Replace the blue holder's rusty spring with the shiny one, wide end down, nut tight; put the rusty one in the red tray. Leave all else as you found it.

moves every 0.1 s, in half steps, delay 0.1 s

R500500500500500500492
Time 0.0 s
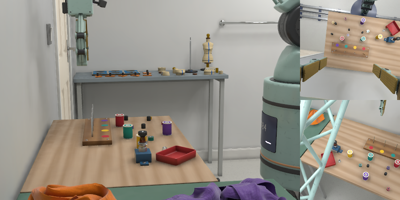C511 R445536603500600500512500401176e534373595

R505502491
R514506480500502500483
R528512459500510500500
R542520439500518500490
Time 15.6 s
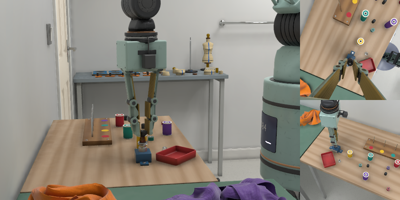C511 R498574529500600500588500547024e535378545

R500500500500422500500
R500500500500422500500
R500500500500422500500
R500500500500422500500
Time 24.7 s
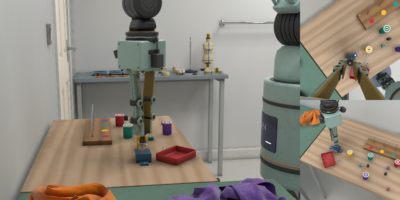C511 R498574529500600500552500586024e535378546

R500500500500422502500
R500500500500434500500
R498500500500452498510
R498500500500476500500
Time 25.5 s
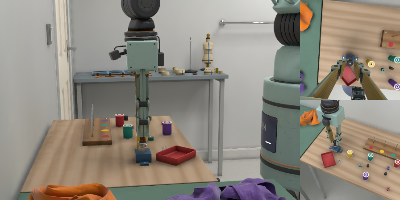C511 R498574529500600500496500600035e535378546

R500500500500578500500
R500500500500578500500
R500500500500578500500
R500500500500578500500
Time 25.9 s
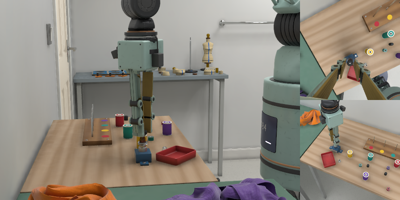C511 R498574529500600500553500585035e535378546

R500500500500578500500
R500500500500576500500
R500500500500576500500
R500500500500578500500
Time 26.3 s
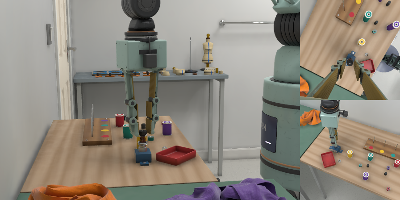C511 R498574529500600500592500539035e535378546

R500500500500578500500
R500500500502578500500
R500500500500578500500
R500500500500576500500
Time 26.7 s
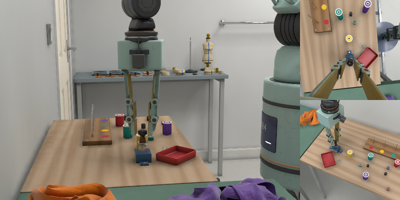C511 R498574529500600500598500480035e535378546

R500498502500576500500
R500500498500578500500
R500500500500578500500
R500500500500578500500
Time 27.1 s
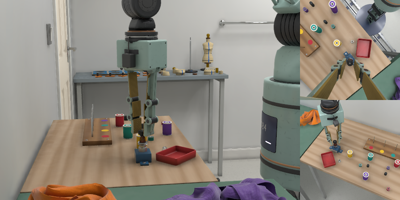C511 R498573529500600500570500428035e535378546

R500500500500578500500
R500500500500576500500
R500500500500576500500
R500500500500578500500
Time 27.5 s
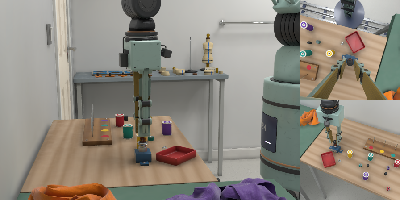C511 R498574529500600500517500401035e535378546

R500500500500578500500
R500500500500578500500
R500500500500578500500
R500500500500576500500
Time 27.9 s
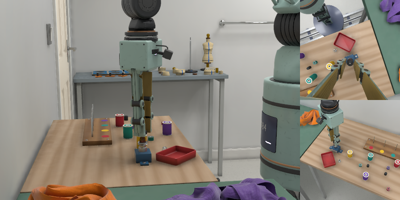C511 R498573529500600500457500410035e535378546

R500500500500576500500
R500500500500578500500
R500500500500578500500
R500500500500578500500
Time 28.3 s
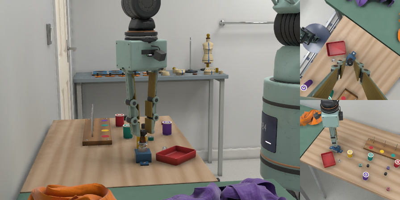C511 R498573529500600500414500449035e535378546

R500500500500578500500
R500500500500578500500
R500500500500576500500
R500500500500576502500
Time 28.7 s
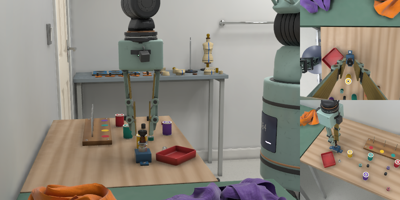C511 R498573529500600500400500508035e535378546

R500500500500568500500
R500500500500554500500
R498500500500534500500
hold
